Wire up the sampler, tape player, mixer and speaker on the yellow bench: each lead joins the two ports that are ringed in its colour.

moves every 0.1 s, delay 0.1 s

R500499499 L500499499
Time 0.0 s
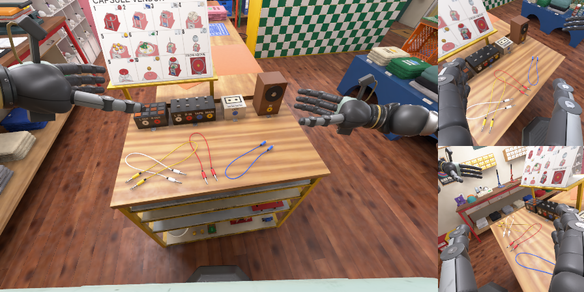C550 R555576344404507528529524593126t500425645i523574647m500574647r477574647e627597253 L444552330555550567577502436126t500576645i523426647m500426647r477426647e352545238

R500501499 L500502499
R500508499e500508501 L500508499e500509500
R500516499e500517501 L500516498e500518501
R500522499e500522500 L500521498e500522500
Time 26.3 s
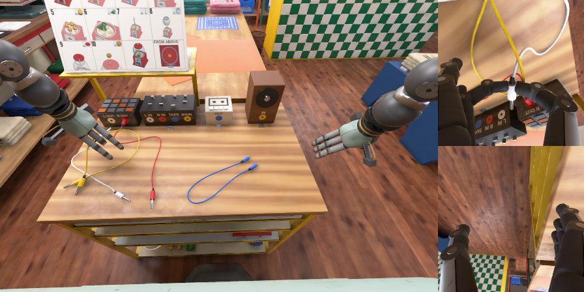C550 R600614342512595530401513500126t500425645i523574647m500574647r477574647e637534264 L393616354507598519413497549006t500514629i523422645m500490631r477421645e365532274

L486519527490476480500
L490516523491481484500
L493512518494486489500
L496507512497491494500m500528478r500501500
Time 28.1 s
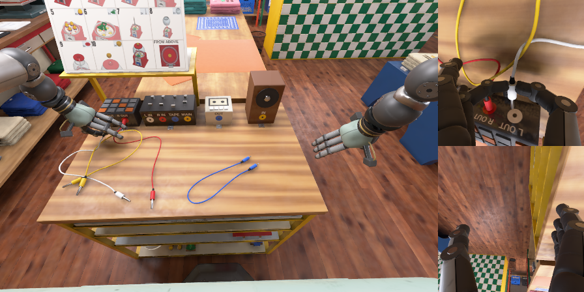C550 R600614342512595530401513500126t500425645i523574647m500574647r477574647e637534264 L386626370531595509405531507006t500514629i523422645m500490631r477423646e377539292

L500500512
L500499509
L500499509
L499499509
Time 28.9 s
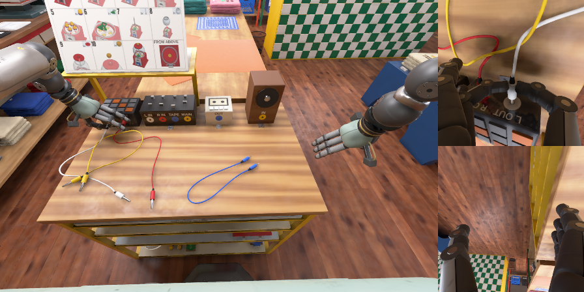C550 R600614342512595530401513500126t500425645i523574647m500574647r477574647e636534264 L386626380531595510405530507006t500514629i523422645m500490631r477423646e384541299

L500496506512504501500t500484489m500524482
L501496508511504501500t500482488m500527480
L501496511509503500500t500480486m500529477
L501496514506502500500t500480485m500530475
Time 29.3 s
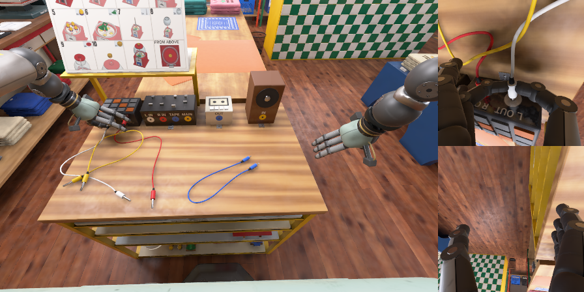C550 R600614342512594530401513500126t500425645i523574647m500574647r477574647e637534265 L386626381530593522405527515007t500514630i523422645m500490631r477423645e376542292

L501495517
hold
L502495508
hold
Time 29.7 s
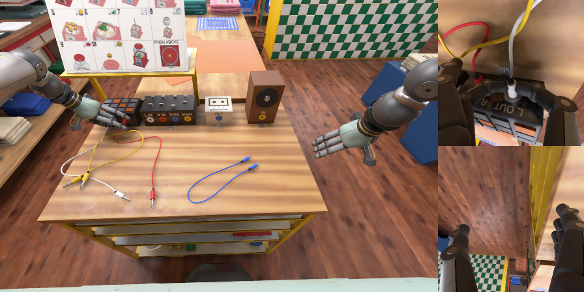C550 R600614342512595530401513500126t500425645i523574647m500574647r477574647e636534265 L385626384530592524405527516007t500514630i523422645m500490631r477423645e377542294

hold
hold
Ri500505498r500505498
Ri500514493r500514493
Ri500523487r500523487
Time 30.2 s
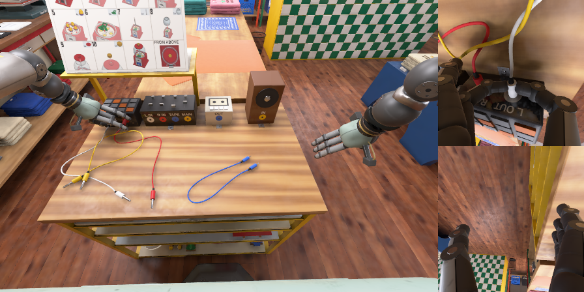C550 R600614342512595530401513500126t500425645i523578645m500574647r477578645e637534265 L386626384530592524405527516007t500514630i523422645m500490631r477423645e377542294

hold
Ri500513491r500513491
Ri500510492r500510492
hold
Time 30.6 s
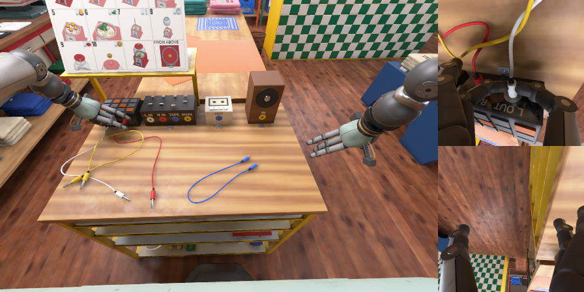C550 R600614342512595530401513500126t500424645i523598633m500574647r477598633e637534265 L386626384530592524405527516007t500514630i523422645m500490631r477423645e377542294

hold
R497499500t500502500m500499500 L501496503t500484489m500525483e499497499
R493498499t500505500m500495500 L502497499t500494497m500510496e494496494
R488497498t500508500m500492500 L502497498t500500499m500501500
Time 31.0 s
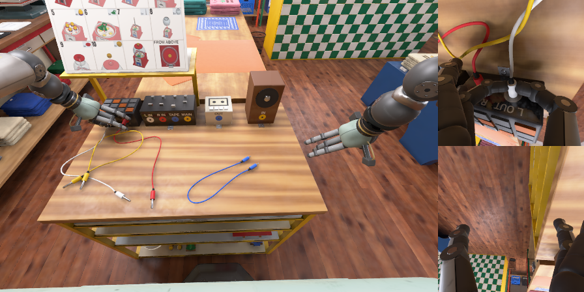C550 R599614342512595530401513500126t500426645i523602629m500572647r477602629e636534265 L386626383530592525405527516007t500515630i523422645m500490631r477423645e376541291

R485496497t500510500m500490500 L502498498t500501499m500499500
R481497497500501501500t500511500m500489500 L501498498t500500499
R477498497500502502500t500509500m500489500 L501498497t500500499m500499500
R475499497500503502500t500507499m500489499 L502495490t500502499i500497499m500497499r500497499
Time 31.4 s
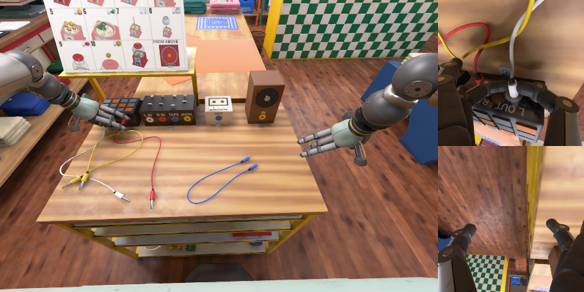C550 R591613341512595530401512502103t500438646i523603629m500559647r477603629e634531269 L386626382530592525405527517011t500517630i523422645m500488631r477423645e375540290

R472499496500504503500t500506499m500489499 L502491483t500506499i500490495m500492499r500490495
R471498496500506504500t500506500m500489500e487490519 L501484480t500508499i500486492m500491500r500486493
R471498496500507505500t500507500m500489497e486489518 L500479479500499502500t500505499i500484490m500494500r500486492
R473500497500507505500t500508500m500489492e485491518 L502476472500496508500t500501500i500487491r500487492
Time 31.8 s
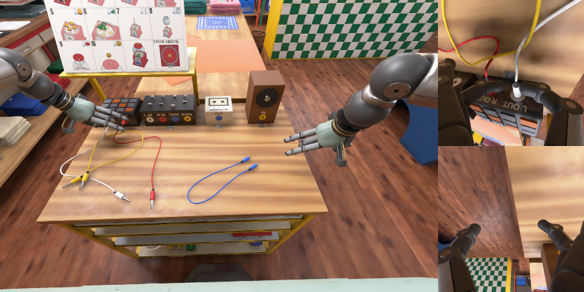C550 R578613340509595529401507510084t500444645i523603629m500546646r477603629e629527277 L386620375529592525405526517024t500523629i523410639m500481631r477410639e369538282

R473500497500507505500t500509500m500488488 L504475462500493514500i500489492r500489492
R472500496500507505500t500509499m500489487 L506478453501490517500i500492494r500491493
R472501496499508505500t500509495m500490491 L507483447501489519500
R473501497499508504500t500509492m500490495 L507489448501490517500
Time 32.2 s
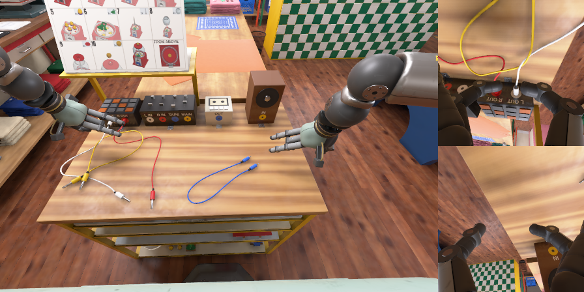C550 R565613339506596528402500522059t500454644i523603629m500531632r477603629e622524285 L388611355502596529400502503024t500522629i523398630m500480631r477399631e360535266

R473501498499508504500t500509490m500490499 L507493453501492514500i500499499r500498498e495495485
R472501497499509505500t500509487m500495499 L506497463500495509500r500499499e497493489
R472501496499509505500t500510490m500495500 L505498474e498494491
R472502496499509505500t500509494m500496500 L502500486499499501500
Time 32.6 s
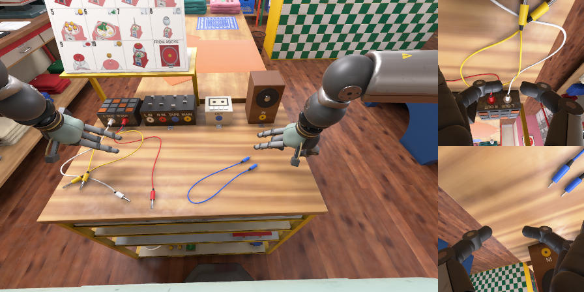C550 R553614338504596526407494535039t500466631i523603629m500523631r477603629e614522293 L390609339487594531401488495024t500522629i523399630m500480631r477398629e357534259

R472503497499510504500t500508498m500497500
R473504498498510504500t500507500e477497517
R473504497498510504500t500506501
R474504496497510504500t500503500m500497499
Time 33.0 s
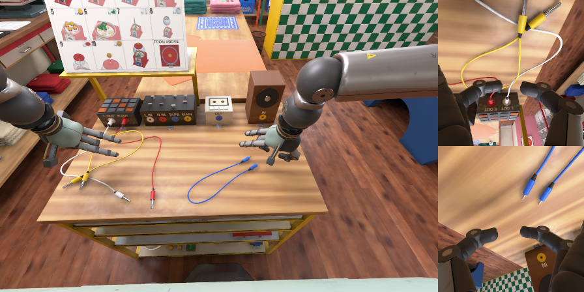C550 R540616337502597524414490549028t500474629i523603629m500520631r477603629e605521300 L390609338486594530401487494024t500522629i523399631m500480631r477398629e358533259

R474505496497510504500t500507497i500496503m500489495r500496503
R477507497497510503500t500502500i500501500m500500501r500501500
R481507498497509502500t500502499i500501500m500499499r500501500
R485508498498507502500t500500501m500506502
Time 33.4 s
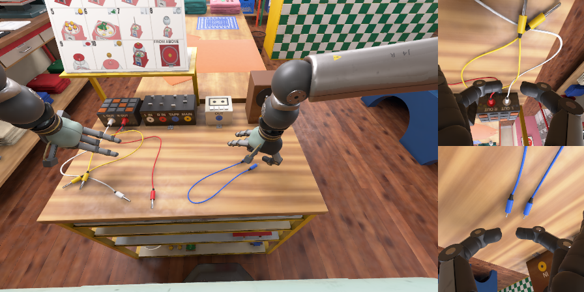C550 R530619336501598519423489562020t500478628i523602629m500516630r477602629e596523306 L390609338486594530401487494024t500522629i523399631m500480631r477398629e358533259

R489508498499506502500
R494507498499504502500m500503501
R498505499499503502500i500501499r500501499
R500503499
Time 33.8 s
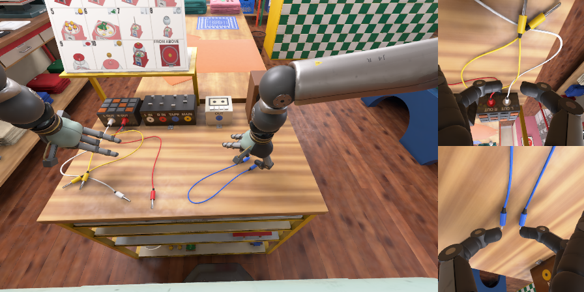C550 R526622336500599517428488568024t500478629i523601630m500520630r477601630e593525309 L390609338486594530401487494024t500522629i523399631m500480631r477398629e358533259

hold
hold
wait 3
R503499500 L502499499
hold
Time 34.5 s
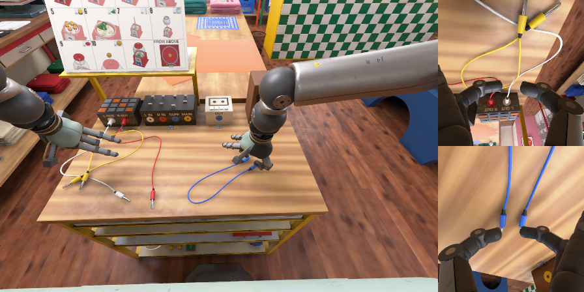C550 R526622336500599517428488568024t500478629i523601630m500520630r477601630e594525309 L390609338486594530401487494024t500522629i523399631m500480631r477398629e358533259

hold
hold
R504510495e500503501
R506520492501499500500
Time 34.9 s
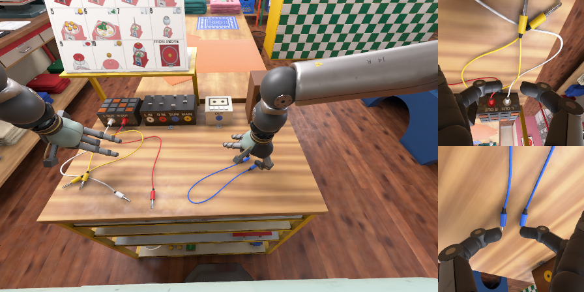C550 R527623336500599517428488568024t500478629i523601630m500520630r477601630e594526309 L391609338486594530401487494024t500522629i523399631m500480631r477398629e358533259

R505522494
R503518498500500500500
R502515499
R501512499
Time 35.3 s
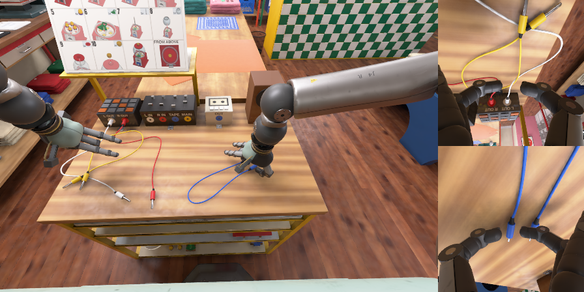C550 R528632334500599517427488568024t500478629i523601630m500520630r477601630e594531310 L391609338486594530401487494024t500522629i523399631m500480631r477398629e358533259

R500507499
hold
Rt500499502
Rt500499503 L501499500
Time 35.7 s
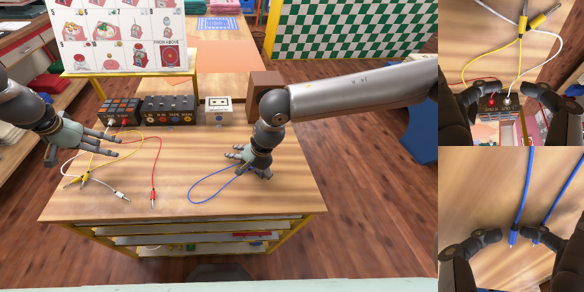C550 R529634334500599517427489568023t500479627i523601630m500520630r477601630e594532311 L390609338486594530401487494024t500522629i523399631m500480631r477398629e358534259

Rt500500503m500499500
Rt500503502m500495500
hold
Rt500503502m500495500
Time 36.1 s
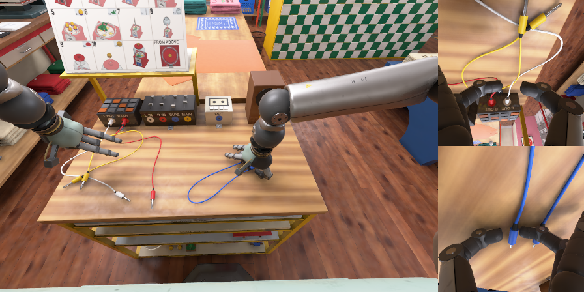C550 R529634334500599517427489568018t500481627i523601630m500517630r477601630e594532311 L391609339486594530401487494024t500522629i523399631m500480631r477398629e358533260

Rm500495500
Rt500502502m500495500
Rm500495500
Rt500502502m500495500
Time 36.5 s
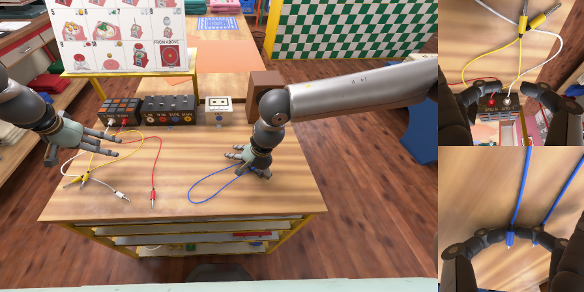C550 R529634334500599517427489568010t500484627i523601630m500512630r477601630e594532311 L391609339486594530401487494024t500522629i523399631m500480631r477398629e358533260

Rt500502502m500498500
Rt500499502i500501499r500501499
Rt500501500i500499500m500494496r500499500
Rt500503499i500496503m500490494r500496503
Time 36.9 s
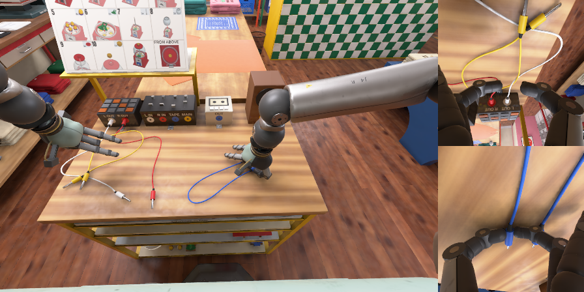C550 R528634334500599517427489568008t500484627i523600631m500510630r477600631e594532311 L391609339486594530401487494024t500522629i523399631m500480631r477398629e358533259

Rt500505498i500493505m500489493r500494505
R500498500t500506499i500494505m500489494r500494505 L501499499
R500494500i500496503m500490495r500496503
R500490499t500507498m500490495r500496502
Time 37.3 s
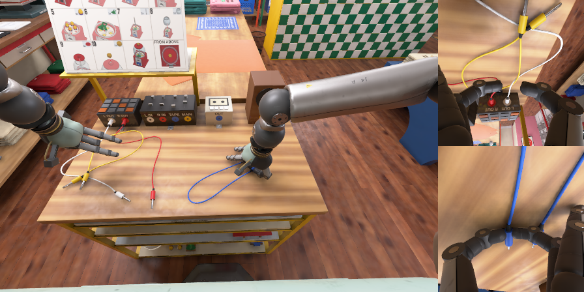C550 R528633334500599517427489568005t500485627i523591639m500508629r477593638e594532310 L391609338486594530401487494024t500522629i523399631m500480631r477398629e358533259

R501487499t500507497i500499501r500497502
R501486499t500507497m500489495r500497502
R501487499m500489494r500495503
R501492499
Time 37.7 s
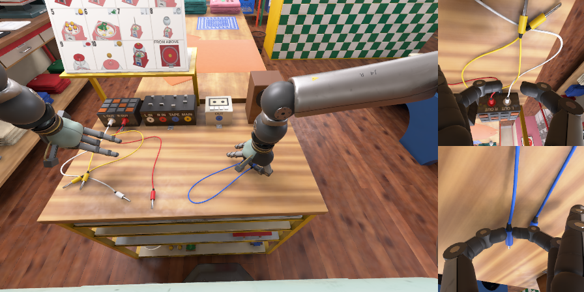C550 R528628334500599517427488568005t500485628i523589640m500508630r477588640e595529309 L391609338486594530401487494024t500522629i523399631m500480631r477398629e358533259

R501497499t500507496r500497501
R501499499r500497501
Rr500497501
R500498500500499500500t500509495m500486492r500496502
R496489504500494500500t500515490i500502498m500478484e497492499
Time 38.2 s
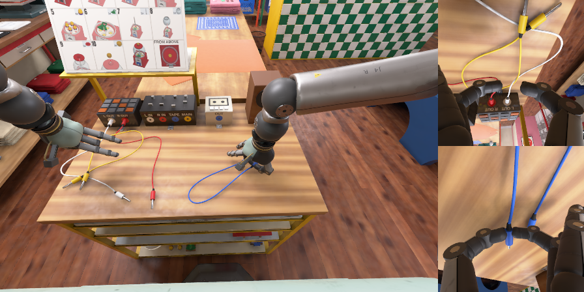C550 R528627334500599517427488567005t500485628i523588641m500508630r477582643e595528309 L391609338486594530401487494024t500522629i523399631m500480631r477398629e358533259

R489480511501488501500t500519487i500502499m500473478e493488499
R476480524501479501500i500501499m500473478r500498501e485490504
R465485537501471501500t500516489i500501499m500476482r500496501e473495510
R460493545501469501500t500515490m500476484e465499513
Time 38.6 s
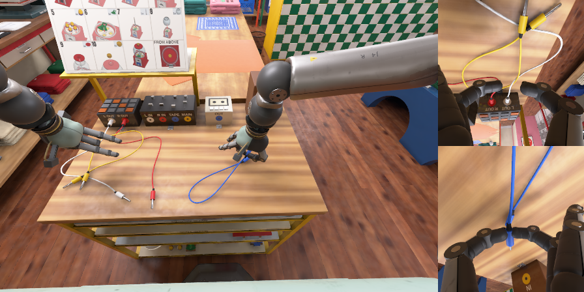C550 R518620345494598517410487542003t500486628i523586642m500508630r477579644e588524311 L391609338486594530401487494024t500522629i523399631m500480631r477398629e358533259

R460500548501470501500t500517488m500474480r500498501e459502514
R464506550500471501500t500519486m500472477
R470510547499475501500
R480511539499481501500
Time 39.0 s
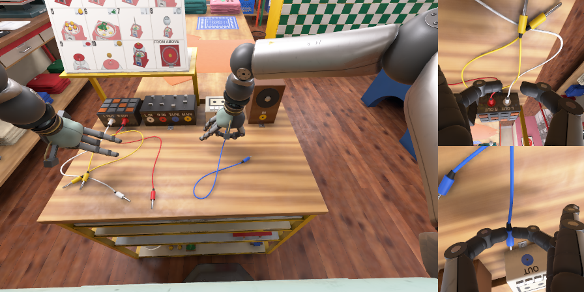C550 R502622366486599510401486501003t500487628i523584643m500508630r477578645e569527316 L391609338486594530401487494024t500522629i523399631m500480631r477398629e358533259

R489509527499488501500
R496507517500494501500t500517487m500473479
R500504509501498501500t500514490i500504498m500477485r500497501
R502501504t500511493i500502499m500482490r500495502
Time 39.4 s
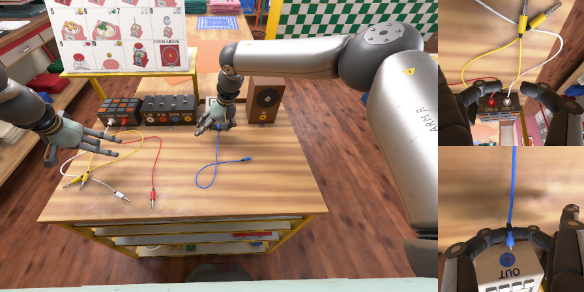C550 R498626375484598507402485490003t500487628i523584643m500508631r477577645e561530318 L391609338486594530401487494024t500522629i523399631m500480631r477398629e358533259

Rt500509494i500503498m500486492r500497501
Ri500502499r500499500
Rr500502499
R501499499500500500500
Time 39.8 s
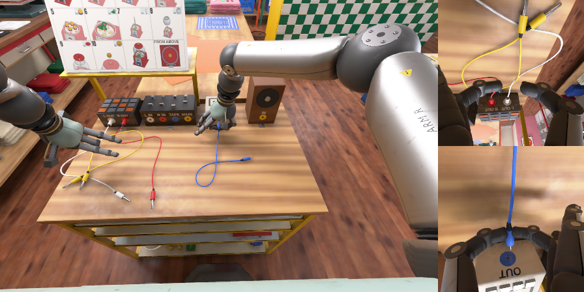C550 R498626376484598508402485490004t500486628i523586642m500508631r477574646e561531318 L391609338486594530401487494024t500522629i523399631m500480631r477398629e358533259

R502499503497501500500i500502498r500503499
R503499507495502500500
R502500510495503499500
R502500511496502499500i500496502
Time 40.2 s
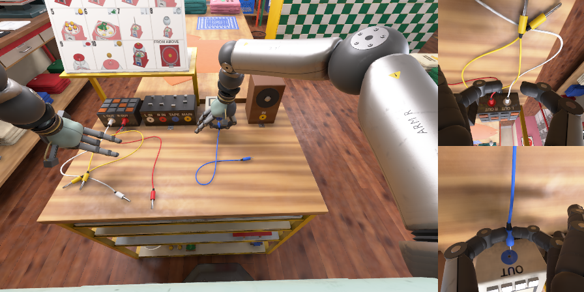C550 R499626379485599502401485493004t500486628i523587641m500508631r477577645e555532319 L391609338486594530401487494024t500522629i523399631m500480631r477398629e358533259

R501498509499500500500i500494503
R501498508502499500500
R501499507503497500500i500495502
R501499507504496500500i500496502
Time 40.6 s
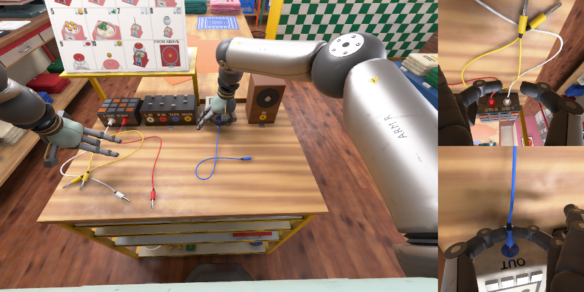C550 R499626383485599502401485491004t500486628i523582643m500508631r477577645e550534319 L391609338486594530401487494024t500522629i523399631m500480631r477398629e358533259

R501498505503497500500t500511493i500496502m500484491
Rt500513491m500481488
Rt500515489m500479485
Rt500516488m500476483
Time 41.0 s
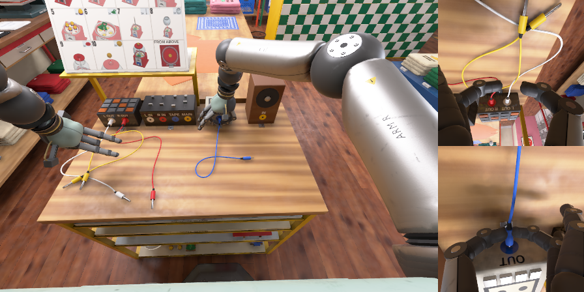C550 R499626384485599504402485489004t500486628i523578645m500508631r477577645e550534319 L391609338486594530401487494024t500522629i523399631m500480631r477398629e358533259

Rt500513491m500480487
R500499500t500505497m500493496
R500499499t500499500m500500501
R501499499m500501500
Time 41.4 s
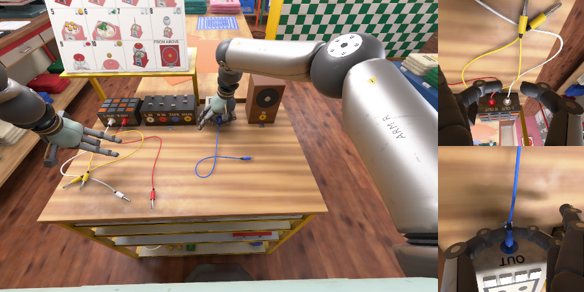C550 R499626384485599504402485489005t500485629i523578645m500508631r477577645e551533319 L391609338486594530401487494024t500522629i523399631m500480631r477398629e358533259

R502500499501500501500t500499500
R502501496504501501500t500499500m500501499
R502502492508502501500t500497500m500503500
R502502489509503501500t500493500i500508496m500509499r500508496
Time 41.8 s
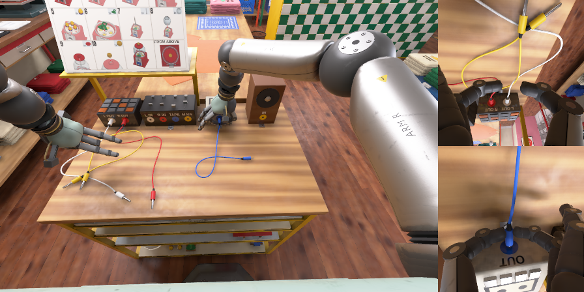C550 R499626383484598511402485489009t500484629i523578645m500511631r477577645e558532319 L391609338486594530401487494024t500522629i523399631m500480631r477398629e358533259

R502501490509503502500t500492501i500514492m500509499r500516491
R501499494t500496500i500516491m500506499r500517490
Rt500500501i500515490m500502500r500516490
Rt500503500i500512491m500499500r500512491
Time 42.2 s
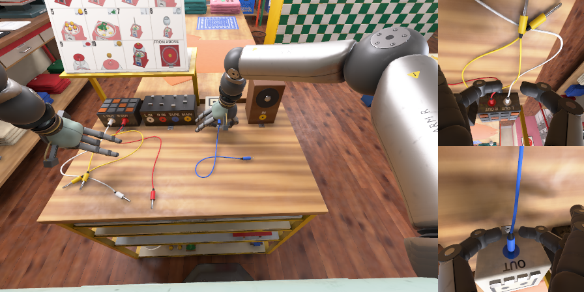C550 R499627381483597519402485490022t500478629i523593637m500518631r477594636e564532318 L391609338486594530401487494024t500522629i523399631m500480631r477398629e358533259

R501500499500500500500i500508493r500508494
Ri500506495r500504497
Rt500502500m500499500
Rt500504500m500495500
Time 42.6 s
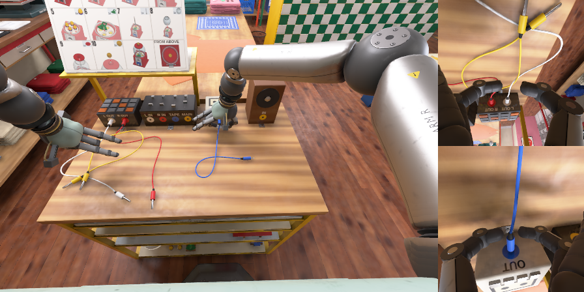C550 R500627381483597519402485490018t500481629i523602629m500517630r477600631e564532318 L391609338486594530401487494024t500522629i523399631m500480631r477398629e358533259

Rt500504500
Rt500504500m500495500r500502498
Rt500504500m500495500
Rt500504500m500495500
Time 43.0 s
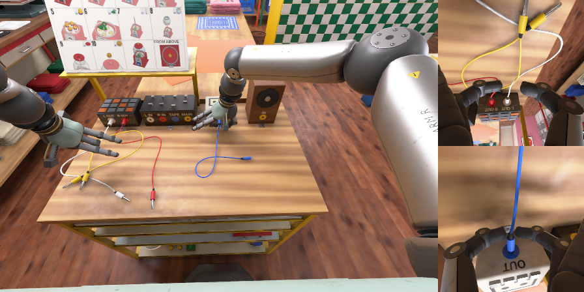C550 R500627381483597519402485490009t500485629i523603629m500512631r477600631e564532318 L391609338486594530401487494024t500522629i523399631m500480631r477398629e358533259

Rt500504500m500495500
Rt500504500m500495500
Rt500504500m500495500
Rt500503498i500499501m500494497
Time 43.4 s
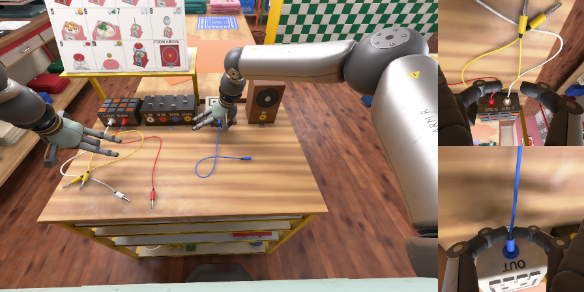C550 R500627381483597519402485490003t500488630i523603629m500508631r477600632e564532318 L391609338486594530401487494024t500522629i523399631m500480631r477398629e358533259

Rt500509493i500496503m500485490r500499500
Rt500515489i500494505m500477482r500497503
R501499500t500516489i500494505m500476482r500494505
R501498502t500515490i500494505r500494504
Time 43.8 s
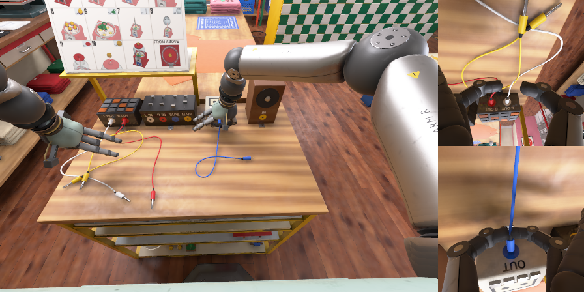C550 R500627381483597519402485490000t500489628i523598633m500506630r477596635e564532318 L391609338486594530401487494024t500522629i523399631m500480631r477398629e358533259

R501498505i500494505r500494504
R501498508i500493505
R501498511i500493505r500494504e491499500
R501498512i500496503r500493504
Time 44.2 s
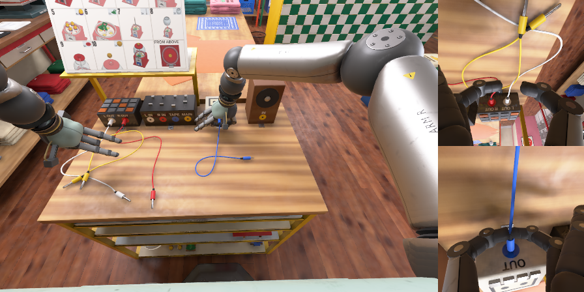C550 R499627383483597519402485490000t500489628i523591639m500507630r477590639e562532319 L391609338486594530401487494024t500522629i523399631m500480631r477398629e358533260

R501498511i500496503
R502497511i500498501
Ri500499500r500496502
hold
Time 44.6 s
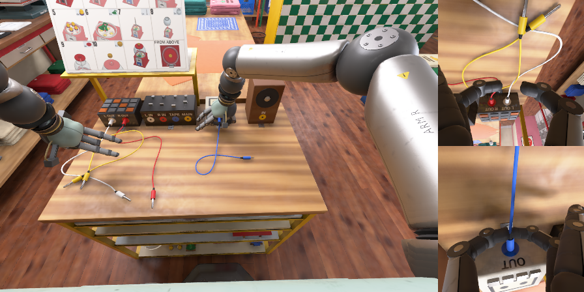C550 R499627384483597518402485490000t500489628i523585642m500507630r477583643e561532320 L391609339486594530401487494024t500522629i523399631m500480631r477398629e358533260

Ri500503498r500496502
R502498510t500514491m500478484 L501500500500501500500
R503498505t500509494m500485489r500504498 L501500500498507502500
R503499500t500498499i500510493m500500497r500514492 L500500500496513504500
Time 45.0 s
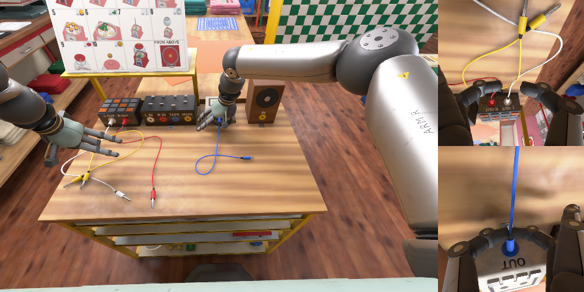C550 R499627383483597519402485490000t500489628i523585643m500507630r477581644e562532320 L391609339487595529401486499024t500522629i523399631m500480631r477398629e358533260

R502499500t500490502i500515489m500512501r500518488 L500499498495521507500
R502499500t500488502m500513501r500514490 L499499496494528509500
R502498498t500488503m500514502r500509493 L499499494494532509500
R501498495t500494500m500506501r500507494 L499499494495532509500
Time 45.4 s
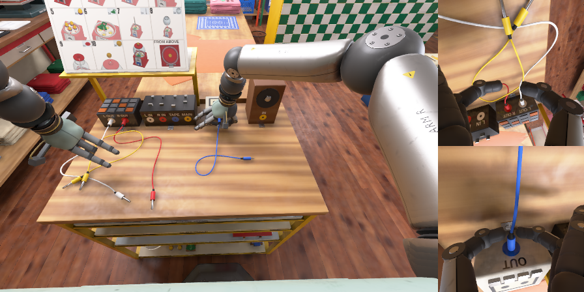C550 R500627382483597519402485491021t500480630i523596635m500519630r477598633e563531318 L390609337487596526411477539024t500522629i523399631m500480631r477398629e358533259

R501494489t500498499 L498500494496533510500e499500497
R502491483i500504497m500499500 L498501494496533510500e499499496
R504485481501500500500 L498500495496533510500
R508480482502501499500i500504496 L498500495497533510500
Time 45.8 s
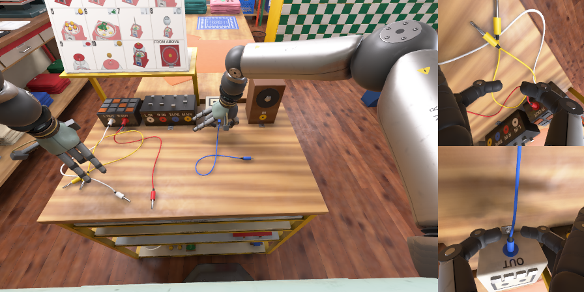C550 R500623377483597520402485490025t500478628i523600632m500520631r477602629e568528317 L389610335486595527445470578024t500522629i523399631m500480631r477398629e357534257

R522479480503501498500i500503497 L498501494497533510500
R538482478505501496500 L498501495496532510500
R549485478506502496500e542483483 L498501495496533511500
R555488479506502496500e543485480 L498501495495533511500
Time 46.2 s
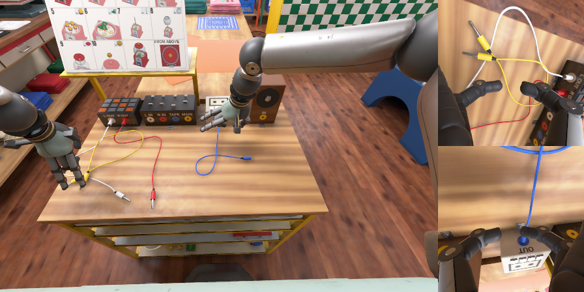C550 R515615368488595527401490492024t500478628i523602629m500520631r477602629e583521311 L387611333486595529495470595024t500522629i523399631m500480631r477398629e356536254

R555491480504502496500e542490479 L498502495494532510500
R556493481503502495500e540494478 L498502495494533510500
R555494482502501495500e538497476 L498503495493533509500
R556495482500501496500e537499474 L497503495491533509500
